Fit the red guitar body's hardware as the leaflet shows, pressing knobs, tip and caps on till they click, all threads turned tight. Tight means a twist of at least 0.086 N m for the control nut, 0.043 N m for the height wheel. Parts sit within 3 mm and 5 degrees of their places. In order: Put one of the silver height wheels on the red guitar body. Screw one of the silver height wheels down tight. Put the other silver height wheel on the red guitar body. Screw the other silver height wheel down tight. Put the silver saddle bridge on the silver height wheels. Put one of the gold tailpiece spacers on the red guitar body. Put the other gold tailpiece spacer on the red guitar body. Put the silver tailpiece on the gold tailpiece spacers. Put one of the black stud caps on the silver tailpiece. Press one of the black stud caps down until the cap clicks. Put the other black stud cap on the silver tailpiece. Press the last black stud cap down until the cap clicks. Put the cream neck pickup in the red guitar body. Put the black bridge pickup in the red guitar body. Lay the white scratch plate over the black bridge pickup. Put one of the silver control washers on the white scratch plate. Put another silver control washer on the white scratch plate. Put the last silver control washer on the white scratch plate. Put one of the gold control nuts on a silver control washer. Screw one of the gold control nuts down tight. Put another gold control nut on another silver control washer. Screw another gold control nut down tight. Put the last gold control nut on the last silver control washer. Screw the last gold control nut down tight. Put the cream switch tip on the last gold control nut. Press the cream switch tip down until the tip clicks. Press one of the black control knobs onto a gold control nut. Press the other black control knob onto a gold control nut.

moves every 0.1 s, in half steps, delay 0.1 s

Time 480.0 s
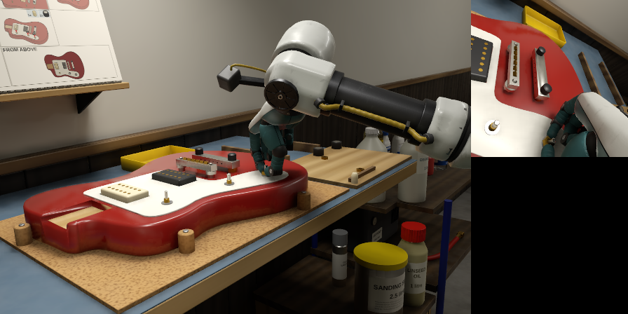C514 R515548425500600500469500595003t518534606i519558609m506545570r490542562l478541556e591523367

Rt500497500
Rt496499500i504503500
R500498498t491501500i508499500
Rt489502500i510496500
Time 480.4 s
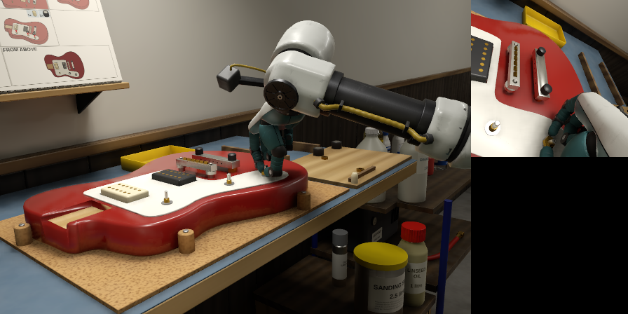C514 R514548425500600500469500595008t516531606i520563609m506545570r490542562l478541556e591523367

Rt492503499i506495499
Rt498504499i501495499
Rt503507499i497493498
Rt505508499i495492498
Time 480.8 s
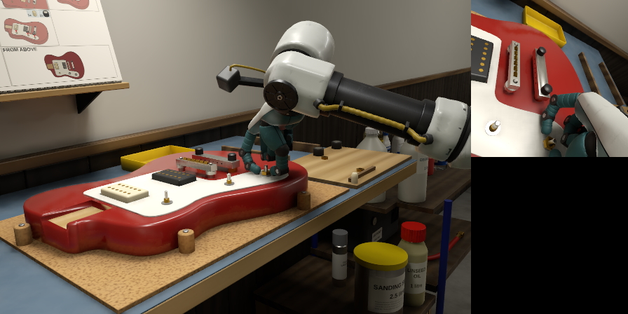C514 R514548425500600500469500595002t507534606i528558608m506545570r490542562l478541556e591523367

Rt506506499i497495498
Ri497496498
Rt506504498
Rt506504497i496496497
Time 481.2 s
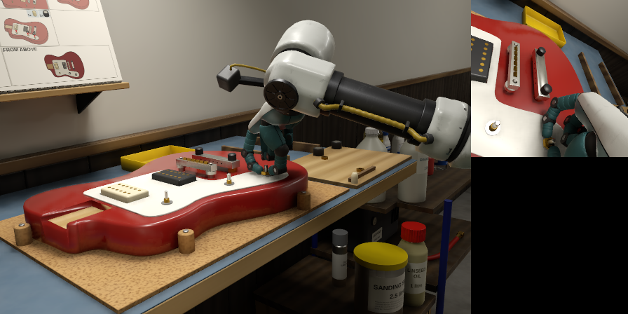C514 R514548425500600500469500595000t510536607i525555609m506545570r490542562l478541556e591523367

Rt507504497i496496497
Ri496496497
Rt506505497i497496497
Rt506505497
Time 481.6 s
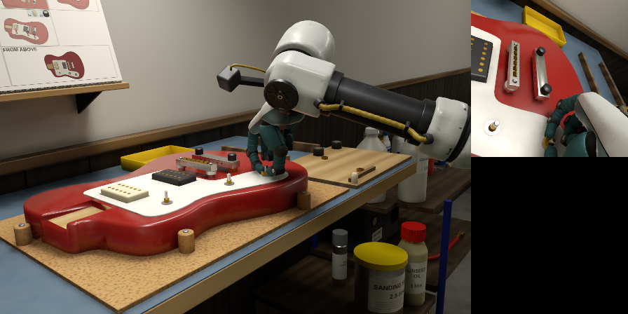C514 R514548425500600500469500595002t514534607i520557609m506545570r490542562l478541556e591523367

hold
Rt502499500i499501500
Rt502498499i499505500
Rt502497499i499505500
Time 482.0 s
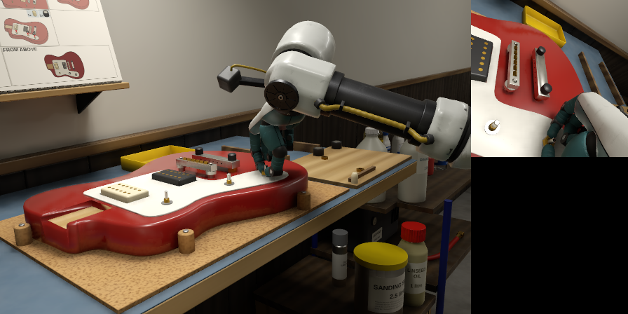C514 R514548425500600500469500595003t517533606i518559608m506545570r490542562l478541556e591523367

Rt498498500i502503500
Rt493500500i506500500
Rt489502500i509497500
Rt490502500i508496500
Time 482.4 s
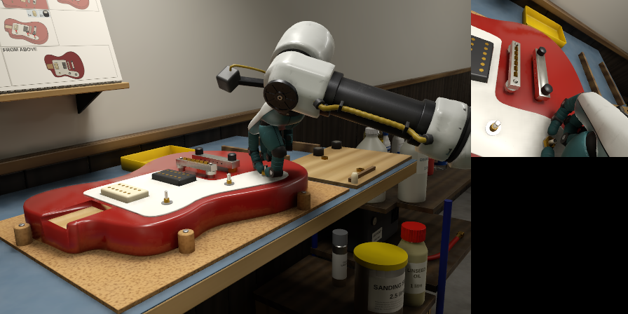C514 R514548425500600500469500595007t514532606i522562608m506545570r490542562l478541556e591523367

Rt496503500i504495499
Rt502505500i499494499
Rt505508499i496492498
Rt506506499i496494498
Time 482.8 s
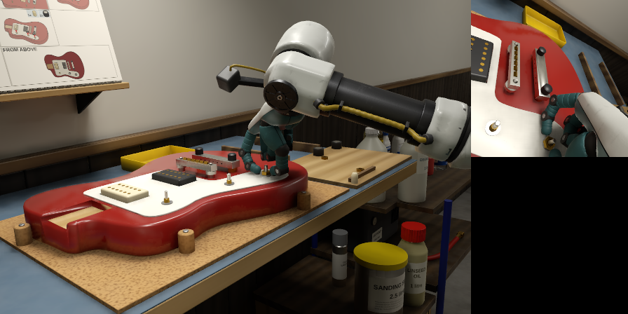C514 R514548425500600500469500595000t508535606i527556608m506545570r490542562l478541556e591523367

hold
Rt506504498i497496498
Ri496496497
Rt506504497
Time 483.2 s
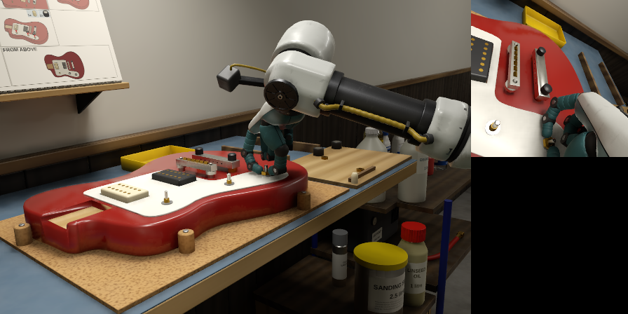C514 R514548425500600500469500595000t511535607i525555608m506545570r490542562l478541556e591523367

Rt507505497i496496497
Ri496496497
Rt506505497
Rt505506497
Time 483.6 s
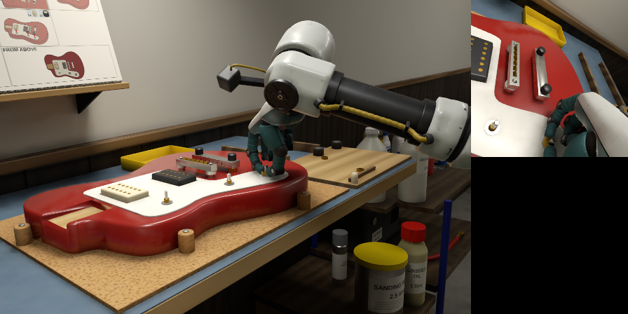C514 R514548425500600500469500595002t516534607i520557609m506545570r490542562l478541556e591523367

Rt502499500i499501500
Rt502498499i499503500
Rt502497499i499505500
Rt500498500i501504500
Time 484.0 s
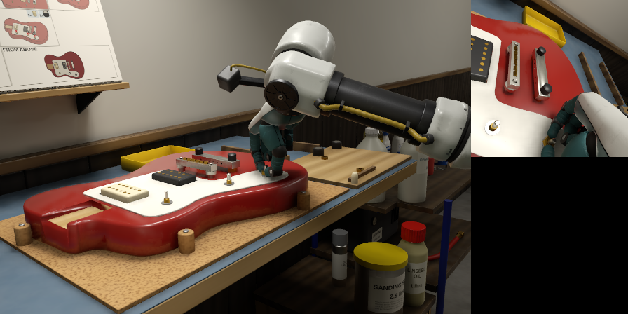C514 R514548425500600500469500595005t518532606i518560608m506545570r490542562l478541556e591523367

Rt495499500i505502500
Rt491501500i509499500
Rt489502500i509496500
Rt493503500i505495499
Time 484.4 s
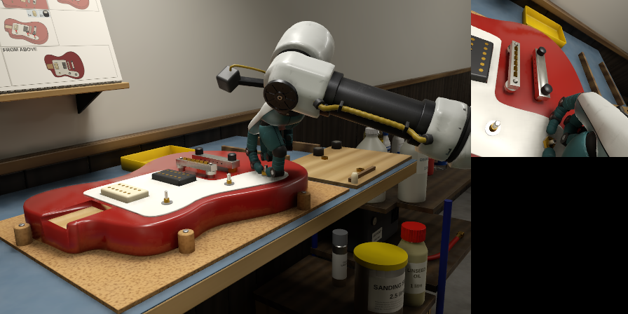C514 R514548425500600500469500595008t513531606i523562609m506545570r490542562l478541556e591523367

Rt499505500i500494499
Rt504507499i496493498
Rt505508498i495493498
Rt506505498
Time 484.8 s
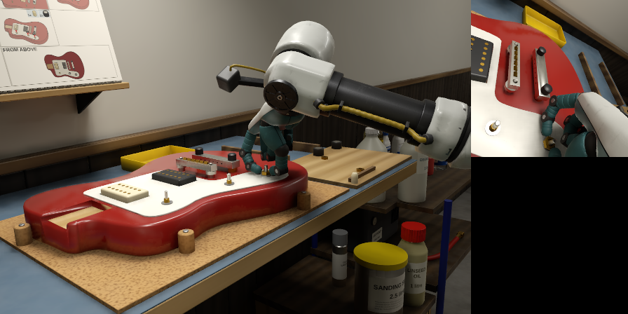C514 R514548425500600500469500595000t508536606i526555608m506545570r490542562l478541556e591523367

Ri497496498
Rt506504498
Rt506505497i497496497
Rt506505497i496496497
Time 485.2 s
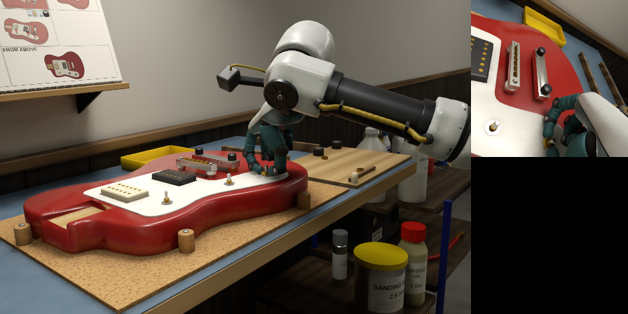C514 R514548425500600500469500595001t511535607i524556609m506545570r490542562l478541556e591523367

Rt506505497
Rt506505497i497496497
Rt506506497
Ri499495498
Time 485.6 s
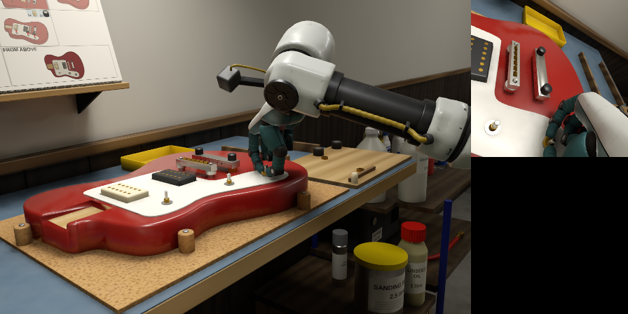C514 R514548425500600500469500595002t516534607i519558608m506545570r490542562l478541556e591523367

Rt502499499i499502500
Rt502498499i499505500
Rt501497500
Rt498498500i503504500
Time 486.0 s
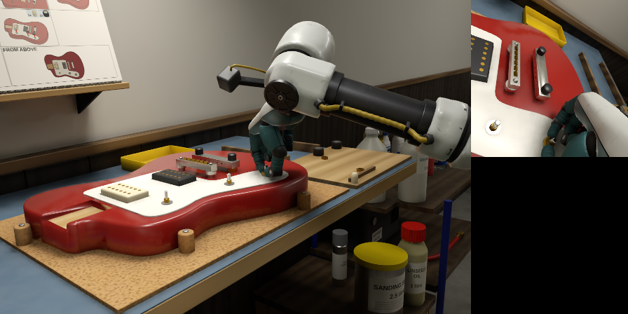C514 R514548425500600500469500595005t518533606i518560608m506545570r490542562l478541556e591523367

Rt492500500i507500500
Rt490502500i510497500
Rt491503500i507496500
Rt497504500i503495500
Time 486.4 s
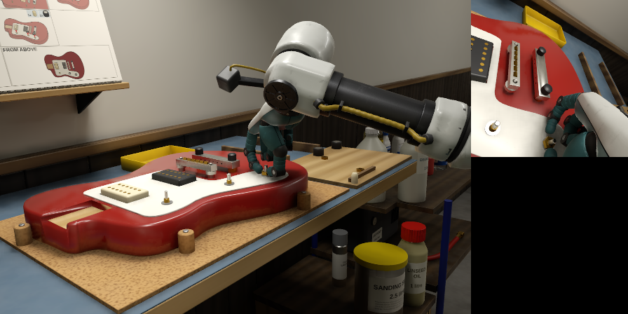C514 R514548425500600500469500595006t510532606i527561608m506545570r490542562l478541556e591523367

Rt502506499i498493498
Rt505508499i495492498
Rt506506499
Ri496495498
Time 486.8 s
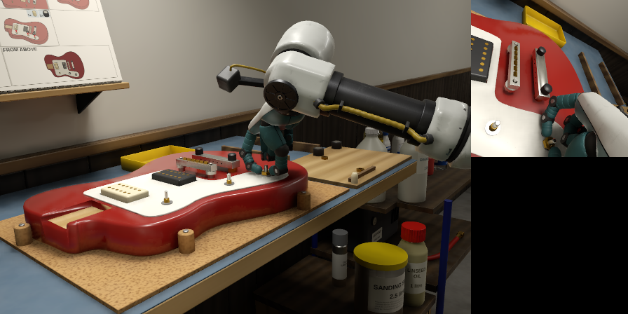C514 R514548425500600500469500595000t509536607i526555608m506545570r490542562l478541556e591523367

Rt506504498i497496497
Rt506504497
Rt506504497i496496497
Rt507505497i496496497
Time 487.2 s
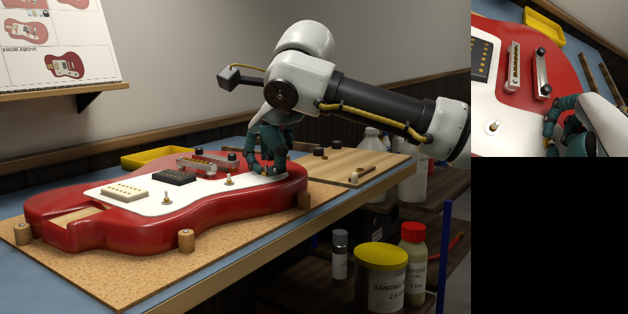C514 R514548425500600500469500595001t511535607i524556609m506545570r490542562l478541556e591523367

Rt507505497i496495497
hold
Rt504506497i499495497
Rt502499500i499501500
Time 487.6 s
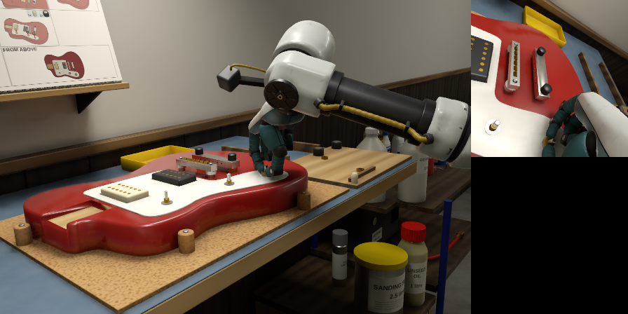C514 R514548425500600500469500595002t517534607i519558609m506545570r490542562l478541556e591523367

Rt502498499i499504499
Rt502497500i499505500
Rt499498500i501505500
Rt494500500i505503501
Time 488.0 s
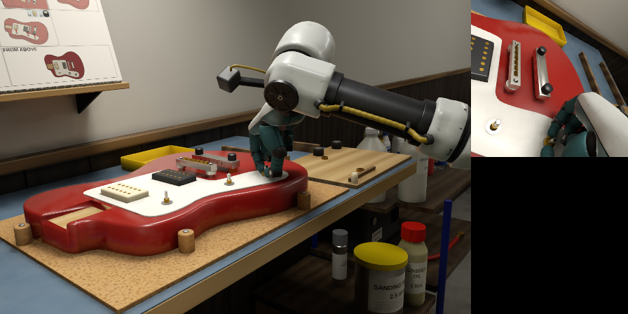C514 R514548425500600500469500595006t519531606i518560608m506545570r490542562l478541556e591523367

Rt490502500i509498500
Rt490502500i509496500
Rt494503500i504495500
Rt500505499i499494499
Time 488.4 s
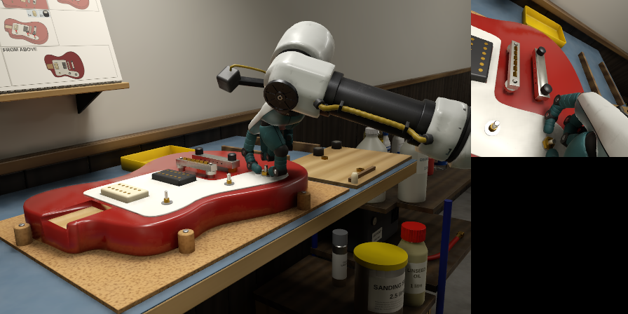C514 R514548425500600500469500595004t508533606i528560608m506545570r490542562l478541556e591523367

Rt505507499i496493498
Rt506507498i496493497
Rt506505499i497495498
Rt505505498i496496497
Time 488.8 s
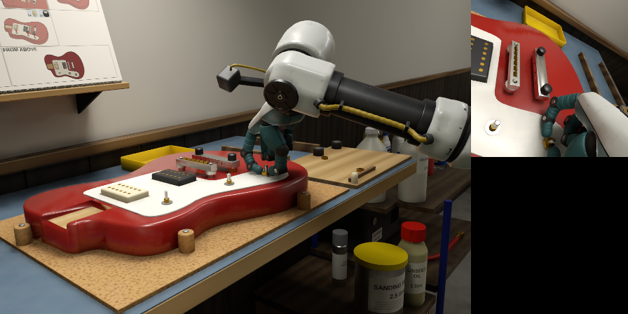C514 R514548425500600500469500595000t509536607i526555608m506545570r490542562l478541556e591523367

Rt506504498
Ri496496497
Rt506504498i496496497
Rt506505498
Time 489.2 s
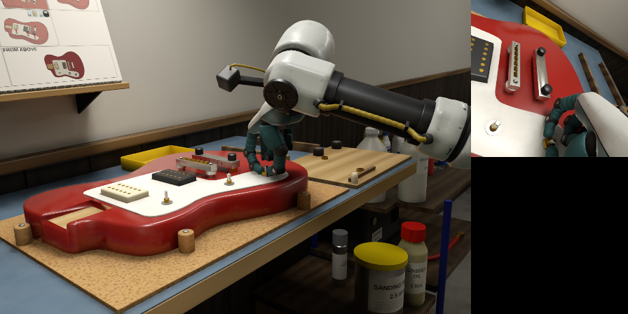C514 R514548425500600500469500595001t512535606i522557609m506545570r490542562l478541556e591523367

Rt507505498i497495497
hold
hold
Rt503499499i500502499
